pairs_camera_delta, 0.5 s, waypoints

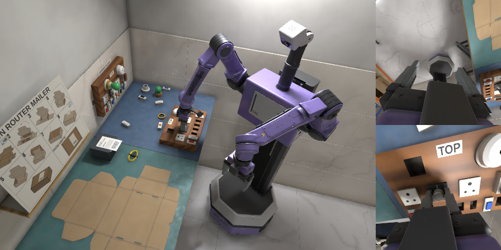R -24 7 1576, -8 72 69, 24 -66 71, 33. L 189 218 1078, -7 72 69, -69 -54 48, 94. Base. Camera 1162, 7 -72 -69

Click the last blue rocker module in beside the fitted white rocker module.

R: position x=-14 y=-64 z=+14 rotation rx=-0.5 ry=+7.6 rz=+8.8 grip=+34 | L: position x=+0 y=+0 z=+0 | base forward=+0 left=+0 turn_left=+0.0
